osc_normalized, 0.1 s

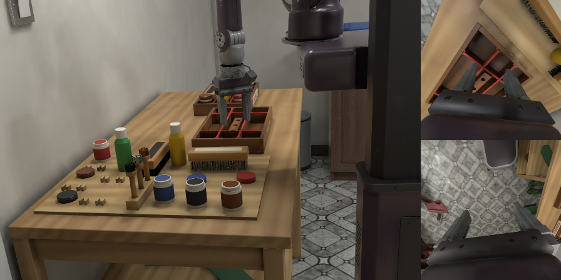R 312 -159 354, 0 0 -100, 0 100 0, 94. L 290 378 89, 0 0 -100, -42 91 0, 60. Base. Camera -994 297 480, 94 11 -33, 9 -99 -8

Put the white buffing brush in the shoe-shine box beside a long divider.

[0.000, 0.000, 0.000, 0.000, 0.000, 0.000, -1.00, -0.063, 0.017, 0.004, 0.002, 0.000, 0.115, -0.27, 0.000, 0.000, 0.000]
